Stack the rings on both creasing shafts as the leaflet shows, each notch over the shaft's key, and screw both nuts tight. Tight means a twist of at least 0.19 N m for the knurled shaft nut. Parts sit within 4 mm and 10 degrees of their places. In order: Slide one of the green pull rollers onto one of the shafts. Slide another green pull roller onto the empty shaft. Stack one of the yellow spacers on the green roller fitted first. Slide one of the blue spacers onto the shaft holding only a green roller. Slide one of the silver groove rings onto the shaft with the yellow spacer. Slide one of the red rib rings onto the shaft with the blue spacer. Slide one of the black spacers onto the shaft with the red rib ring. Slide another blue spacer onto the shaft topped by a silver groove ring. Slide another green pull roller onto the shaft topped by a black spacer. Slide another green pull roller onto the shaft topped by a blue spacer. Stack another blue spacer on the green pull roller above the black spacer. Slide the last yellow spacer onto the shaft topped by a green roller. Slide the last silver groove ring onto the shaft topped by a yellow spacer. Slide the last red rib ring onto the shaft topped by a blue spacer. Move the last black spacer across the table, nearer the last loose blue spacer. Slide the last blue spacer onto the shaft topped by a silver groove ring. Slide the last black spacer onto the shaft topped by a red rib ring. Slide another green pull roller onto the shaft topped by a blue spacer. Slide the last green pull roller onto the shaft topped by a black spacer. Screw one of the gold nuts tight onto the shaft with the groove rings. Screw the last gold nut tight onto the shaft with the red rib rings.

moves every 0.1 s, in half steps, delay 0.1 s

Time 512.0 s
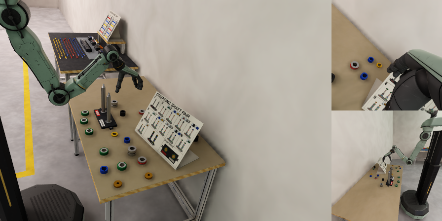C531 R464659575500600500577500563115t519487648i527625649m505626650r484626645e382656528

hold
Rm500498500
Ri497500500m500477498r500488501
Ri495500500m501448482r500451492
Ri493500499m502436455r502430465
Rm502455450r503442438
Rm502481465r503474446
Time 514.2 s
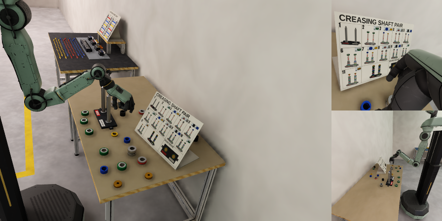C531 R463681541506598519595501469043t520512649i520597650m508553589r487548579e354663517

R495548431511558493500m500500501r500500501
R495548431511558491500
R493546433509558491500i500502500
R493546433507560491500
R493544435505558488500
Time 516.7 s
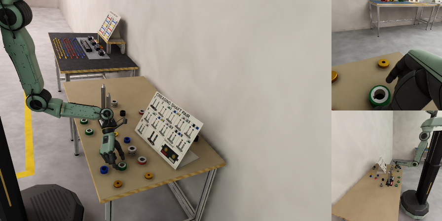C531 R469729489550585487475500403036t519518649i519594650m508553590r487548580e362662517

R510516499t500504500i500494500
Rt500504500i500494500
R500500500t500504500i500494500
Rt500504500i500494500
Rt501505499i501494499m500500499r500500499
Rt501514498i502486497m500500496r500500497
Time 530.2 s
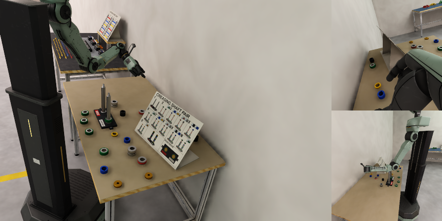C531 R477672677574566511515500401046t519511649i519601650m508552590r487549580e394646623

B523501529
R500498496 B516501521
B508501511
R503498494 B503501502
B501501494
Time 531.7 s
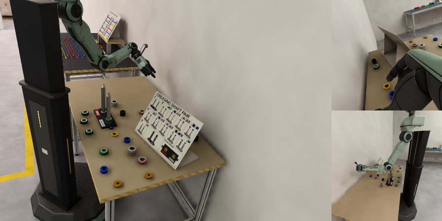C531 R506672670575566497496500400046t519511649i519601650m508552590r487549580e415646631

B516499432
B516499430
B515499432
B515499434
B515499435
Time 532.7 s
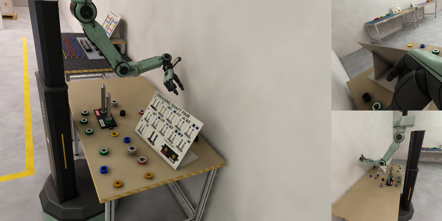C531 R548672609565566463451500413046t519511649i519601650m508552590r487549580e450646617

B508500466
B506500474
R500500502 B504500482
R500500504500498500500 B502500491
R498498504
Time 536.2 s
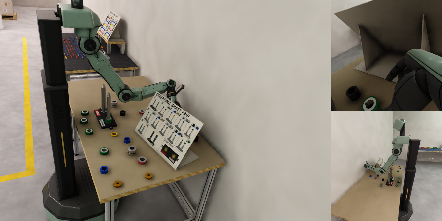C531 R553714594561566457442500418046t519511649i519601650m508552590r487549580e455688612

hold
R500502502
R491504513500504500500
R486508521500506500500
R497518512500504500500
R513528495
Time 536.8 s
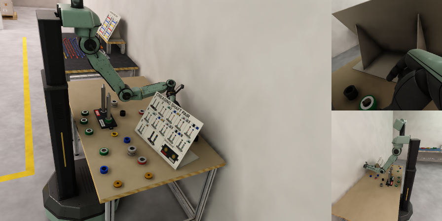C531 R551715597560566455440500420046t519511649i519601650m508552590r487549580e455688614

R520528478500494500500
R519524468502486500500
R515520471502488500500
R512516483500494500500
R507510493
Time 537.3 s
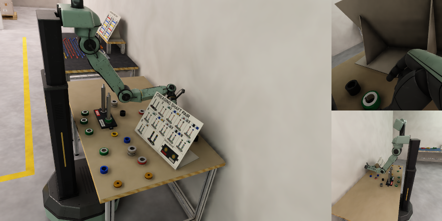C531 R556722591563566459445500416046t519511649i519601650m508552590r487549580e455689610

R504504498
hold
hold
R511512491t500502500i500498500
R524524482t500505500i500495500
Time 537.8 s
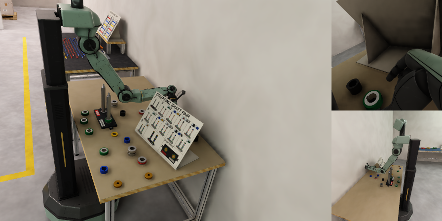C531 R557723590563566459446500416046t519512649i519601650m508552590r487549580e456688610

R532532479t500505500i500495500
R533534477t500505500i500495500
R526528483t500504500i500495500
R517516490t500504500i500495500
R509508495t500504500i500495500
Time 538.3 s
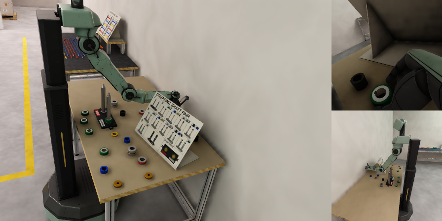C531 R565731585563566459446500416035t519518649i520593650m508552590r487549580e463683609

Rt500504500i500495500
Rt500504500i500495500
R498500500t500504500i500495500
Rt500499500i500499500
Rt501507499i501492499m500500498r500500499
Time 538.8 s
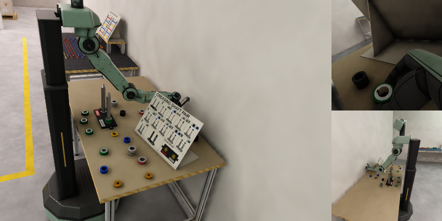C531 R566732584563566459446500416028t519522649i520587650m508552590r487549580e463683609

Rt501517497i502484497m500500496r500500496
Rt502524495i503478494
R500496500m500500496r500500496
R500474502500500498500t502524495i503477494m500500496r500500497
R495450508m500500496r500500497
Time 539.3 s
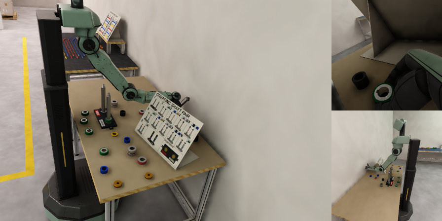C531 R566730584563566459446500416026t519524649i520585650m508552584r487549574e463684609

R486424519496498496500m500500496r500501497
R479406530495496493500
R472396539493496491500t502525494m500500496r500501497
R467390545493496489500
R465388549491496487500m500501497r500501497
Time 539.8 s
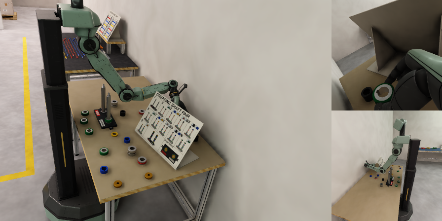C531 R559703593569560460449501414025t520524649i520585650m508552578r487550570e455688612

R465388549491496487500
R463390550491496487500
R462390552491496487500m500501499r500501499
R464390553491496487500
R462390552493496485500
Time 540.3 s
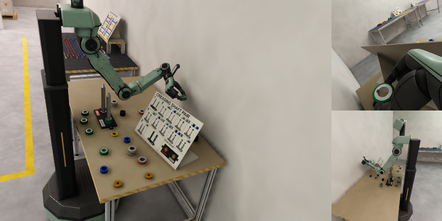C531 R549672607577549460453500411026t520524649i520585650m508554576r487551568e452688619

R462390554493494485500
R462392554491492487500
R462392556491492487500
R462392556493492485500
R460394558493490487500
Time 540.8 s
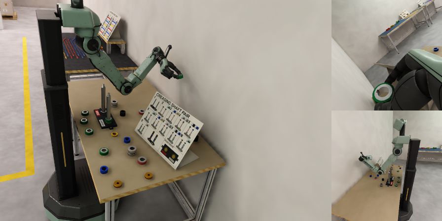C531 R539642623585537463460501408026t520524649i520585650m508554576r487552567e452683631

R458394560493488487500
R457394562495486485500
R457398562495484487500
R457402566495480487500
R455406570497474488500
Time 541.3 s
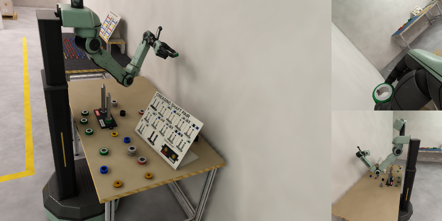C531 R527613640593526476475500403026t520524649i520585650m508554576r487552567e450674647

R450414573499466492500
R450428577499458494500
R452454577498448498500
R458484572500442502500
R467510563499440506500
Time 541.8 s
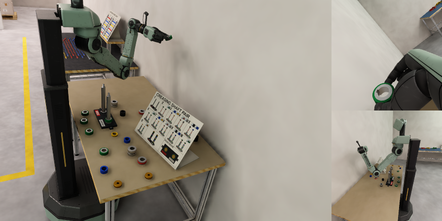C531 R514598663596524517518500402026t520524649i520585650m508554576r487552567e440670658

R477526550497444510500
R489522529497464506500
R497508510498486502500
hold
hold
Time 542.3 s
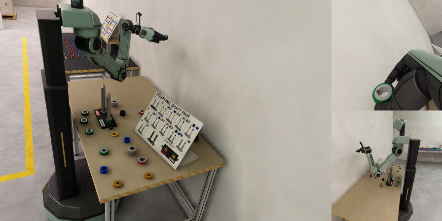C531 R510601671586528542544500410026t520524649i520585650m508554576r487552567e437673656

hold
hold
R502500496t501524494
hold
R502502498
hold
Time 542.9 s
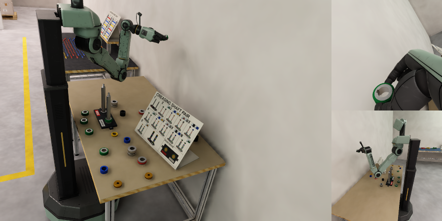C531 R510602671586528542544500410026t519524648i520585650m508554576r487552567e437673656

hold
hold
R494524519497476506500
R490548537493450511500
R490554535491444513500
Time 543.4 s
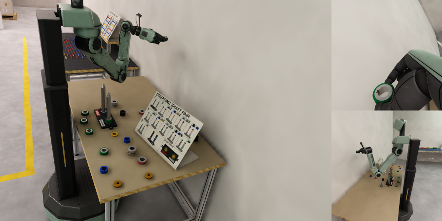C531 R509607676576533556559500420026t519524648i520585650m508554576r487552567e437677652

R492550533489446513500
R492544535489448511500
R490538535489448509500
R486526537489448507500
R482510542489448505500
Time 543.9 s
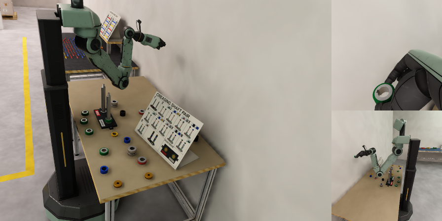C531 R505619687538546580590500457026t519524648i520585650m508554576r487552567e445681641

R477496548492446503500
R468494557494442501500
R457494564496440502500
R451506569500438502500
R448522573502436500500
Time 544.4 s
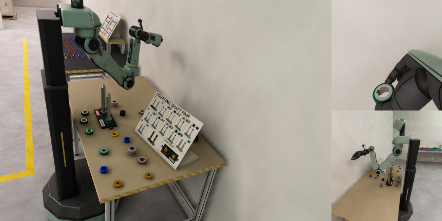C531 R493619704492551586600500509026t519524648i520585650m508554576r487552567e454678637

R448534573502436500500
R446540571502436500500
R449540565500438500500
R451538561498438500500
R454534556496438498500
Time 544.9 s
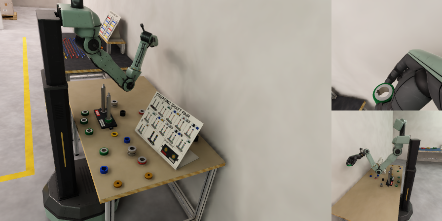C531 R476629722446552566577500564026t519524648i520585650m508554576r487552567e455679635

R456530552496438496500
R457522546495440491500
R458518540495440489500
R458510534495440487500
R461504530495442485500
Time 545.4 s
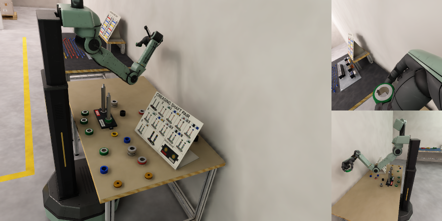C531 R463636732423560523529500596026t519524648i520585650m508554576r487552567e460667647

R465500523497448486500
R470496515499456486500
R479494508499468488500
R485494505501478492500
R494496501500490496500
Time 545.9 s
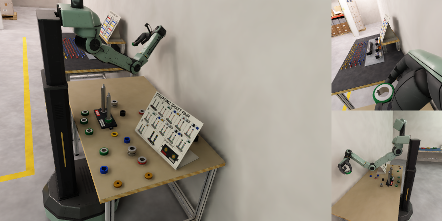C531 R456636735428569494491500600026t519524648i520585650m508554576r487552567e461654658

hold
R500500500500500500500
hold
hold
B496500495
B488500486
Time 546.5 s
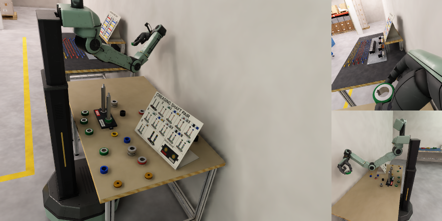C531 R457636735428569493490500600026t519524648i520585650m508554576r487552567e461653657

B478500476
R497494494 B470501468
Rt503524495 B462501459
B455502452
R500500498 B450502446
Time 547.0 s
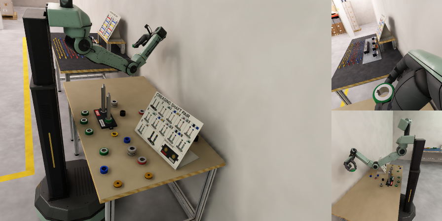C531 R460636717428569503504500600026t519524648i520585650m508554576r487552567e454653639

B446503442
B443503438
B442503438
B443503439
B445503440
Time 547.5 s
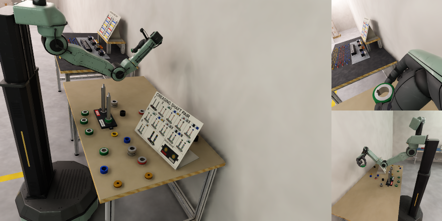C531 R461635684430569520527500596026t519524648i520585650m508554576r487552567e437653611

B448503444
B454503450
B460502457
R502502502 B467502466
R502502504 B475501475
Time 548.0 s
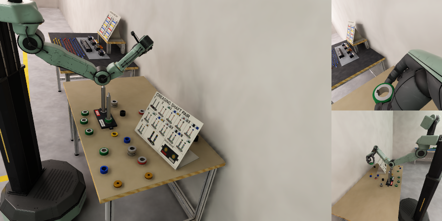C531 R456635659435569533545500589026t519524648i520585650m508554576r487552567e419653592

B484501484
R502502504 B493501494
B493501503
R504502500 B484501514
B472500525
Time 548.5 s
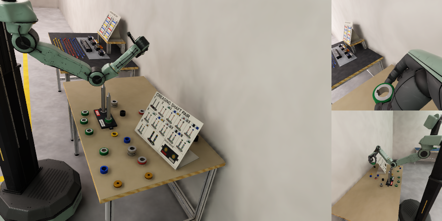C531 R451636659435569534546500589026t519524648i520585650m508554576r487552567e411653591

R486492503 B462499538
R485494507 B454499545
B448498549
B446498552
B446497551
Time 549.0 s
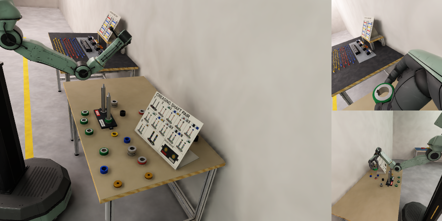C531 R408636682431569523531500595026t519524648i520585650m508554576r487552567e381653609

B449498548
B456498541
B465498533
B477499523
B489499510
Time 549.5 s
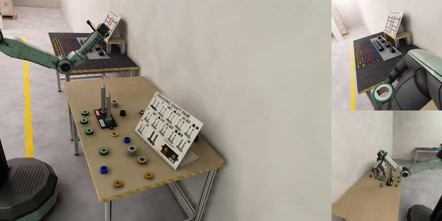C531 R368635696429569513518500598026t519524648i520585650m508554576r487552567e352653620

R510502497
hold
hold
hold
hold
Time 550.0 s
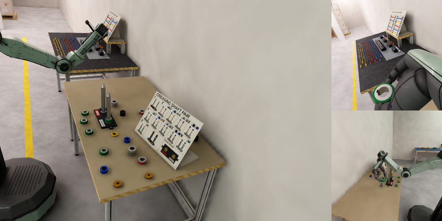C531 R368636696429569513517500599026t519524648i520585650m508554576r487552567e352653620

hold
hold
R498520496 B500500500
R495544493500498500500
R493566491500496502500
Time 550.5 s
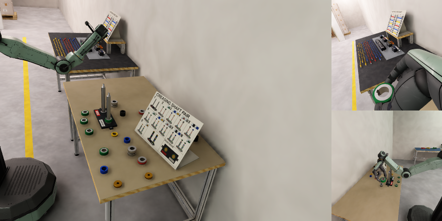C531 R368640695429569512517500599026t519524648i520585650m508554576r487552567e350656619

R493582489500494502500
R491598487500494502500
R492604485
R490604485500496502500
R488604483
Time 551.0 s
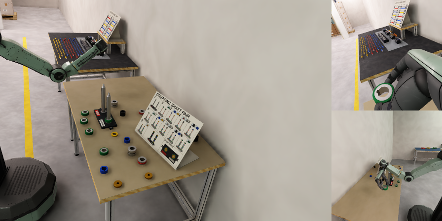C531 R365667691427567509512500599026t519524648i520585650m508554576r487552567e343670613

R488606483500498500500
R488606483500498502500
R488604485500498502500
R488604483500498500500
R488604483502498500500
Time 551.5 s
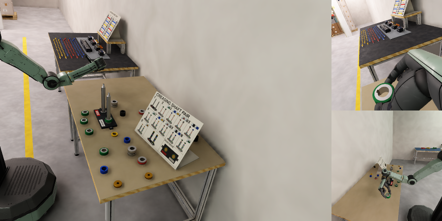C531 R361696687425566507510500600026t519524648i520585650m508554576r487552567e334680606

R488602485
R489592489500498500500
R493578491
R497558494
R498536498
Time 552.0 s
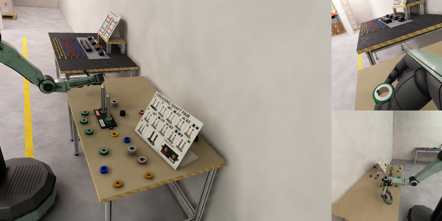C531 R359720684425565506508500600026t519524648i520585650m508554576r487552567e331684603

R500516500
hold
hold
hold
hold
hold
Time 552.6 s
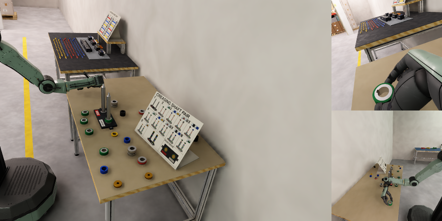C531 R359722684425566506508500600026t519524648i520585650m508554576r487552567e330684603

R498498502
hold
hold
hold
R502518498
R502534498
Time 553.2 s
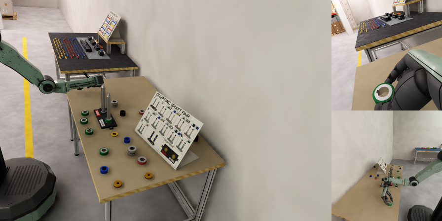C531 R359723684425566506508500600026t519524649i520585650m508554576r487552567e331684603

R502538500
R502536500
R500526498
R500514500
R500506500
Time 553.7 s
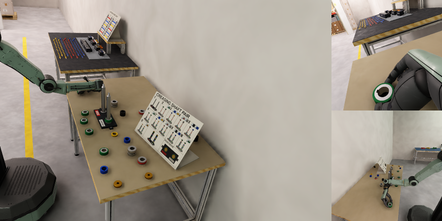C531 R359731684425566506508500600026t519524649i520585650m508554576r487552567e332683604

hold
hold
Rt501518496i503483496
R500498500t500506499i501494499
Rt500499500i500501500
hold
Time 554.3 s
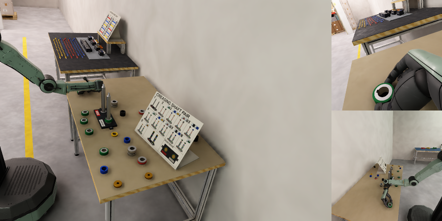C531 R359732684425566506508500600029t519522649i520587650m508554576r487552567e332683604

hold
Rt500499500i500501500
Rt500497500i500503500
R510490499t501494500i500507500m500499504r500499503
R526476497t501492500i500510500m500499507r500499506
R535468494500510498500t500492500i500510500m500500507r500499506
R531464491498526496500m500500507r500499507
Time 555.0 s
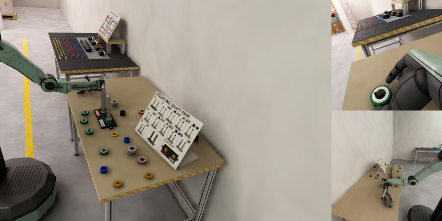C531 R364727683426566509511500599042t520514649i519598650m508553582r487550573e334682603

R519466488498534496500m500500506r500499506
R503476488498536496500m500499505r500498505
R495486491498538496500
R489490493498542496500
R487490493498544496500m500500501
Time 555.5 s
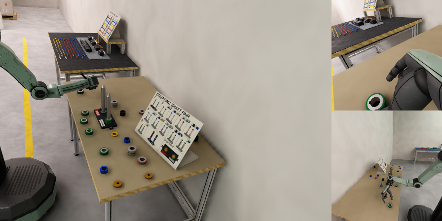C531 R366721682437570532546500589046t519511649i519601650m508552589r487548579e317694592

R483490490498546496500
R479490490496550496500
R477492492494554495500
R477492494494556495500
R477492494494554495500
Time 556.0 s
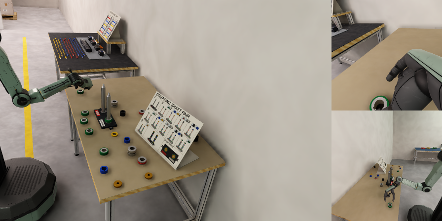C531 R362718680462574555583501556046t519511649i519601650m508552590r487548580e293703581

R479492494494550497500
R483492494492546497500
R482494496492544497500
R483494494492542497500
R481494494490544499500
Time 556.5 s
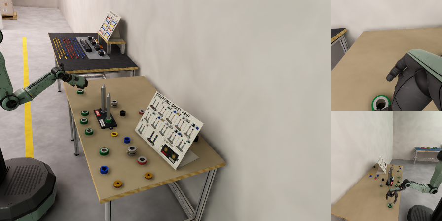C531 R358716678491579561599500515046t519511649i519601650m508552590r487548580e282704574

R479494494492548501500
R478492496492550499500
R478494498492552501500
R476496499494554503500
R476500499494556503500
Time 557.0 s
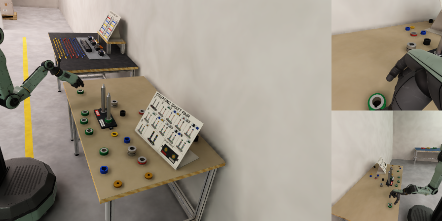C531 R353714676519582554594501466046t519511649i519601650m508552590r487548580e282704580

R480502502492556503500
R483508506492550503500
R489516509493542505500
R499522512495530506500
R505526513496518504500
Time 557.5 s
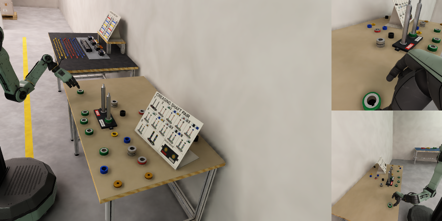C531 R351717677537585538571500429046t519511649i519601650m508552590r487548580e285701596

R503518506498508502500
hold
R500500500
hold
R502502500t500502500i500498500
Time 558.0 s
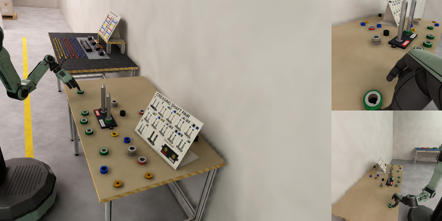C531 R351719678538585536568500427046t519511649i519601650m508552590r487548580e286700598

R508516505t500506500i500495500
R515534512i500495500
R520544516t500505500i500495500
R520546516500498500500t500504500i500495500
R517536514t500504500i500495500
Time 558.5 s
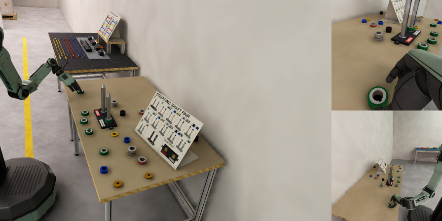C531 R355728681538585536569500427036t519518649i520594650m508552590r487548580e287700599

R511524511t500504500i500495500
R505512507500500500500t500504500i500495500
Rt500504500i500495500
Rt500504500i500495500
R500502498t500502500i500497500
Rt500511498i501489498m500500497r500501498
